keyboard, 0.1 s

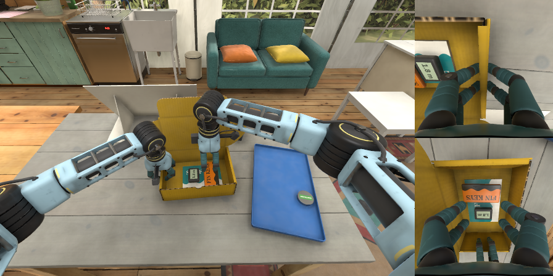R 8 497 385, 0 100 1, 9 1 -100, 57, tips 18 -37 131, 19 36 131, -19 36 131, -19 -36 131. L -154 564 372, -2 99 14, -100 0 -10, 3, tips 19 9 131, 19 -10 131, -19 -10 131, -19 9 130. Base. Head -6 46. Camera 1393, 1 71 70, 100 -1 0

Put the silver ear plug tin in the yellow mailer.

R> d24 r1 L> x3
